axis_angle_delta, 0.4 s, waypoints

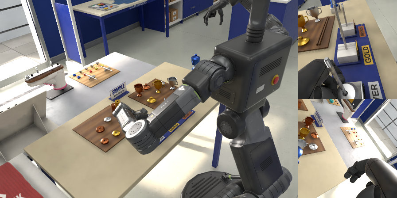R 519 -397 376, 1 0 -100, 71 71 0, 69, tips 15 5 124, 23 89 126, 7 88 126, -10 40 66, -21 39 60. L 280 314 40, -36 -16 -92, -49 87 4, 32, tips 16 -14 109, 16 -78 109, 6 -45 63, -10 -43 56, -22 -42 51. Base. Camera -517 865 926, 67 -47 -58, -60 -80 -6

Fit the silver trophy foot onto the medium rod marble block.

right position: 0.0 0.0 0.0; rotation: 0.96 0.27 0.09 0.1; gripper: 6.9; thumb: 0.0 0.0 0.0; index: 0.0 0.0 0.0; middle: 0.0 0.0 0.0; ring: 0.0 0.0 0.0; little: 0.0 0.0 0.0
left position: 0.8 0.7 2.3; rotation: 0.01 -0.01 1.00 2.0; gripper: 3.5; thumb: 0.0 0.2 0.2; index: -0.1 -0.3 0.3; middle: 0.0 0.1 0.5; ring: 0.0 0.2 0.4; little: 0.0 0.1 0.3
base: 0.0 0.0 0.0
